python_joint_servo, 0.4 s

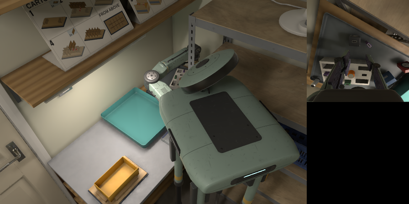R joints -25 100 85 96 -100 -94 52, 711 -210 86, 1 0 -100, -83 55 0, 43. Torso joints 618. Base. Camera -563 380 1300, 68 -15 -71, -30 -95 -9
arm.servo_j([-0.438, 1.748, 1.490, 1.669, -1.750, -1.634, 0.912])
arm.gripper.move(0.043)
torso.move(0.618)
base.move(0.000, 0.000, 0.000)

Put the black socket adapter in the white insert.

arm.servo_j([-0.358, 1.744, 1.498, 1.658, -1.745, -1.624, 0.896])
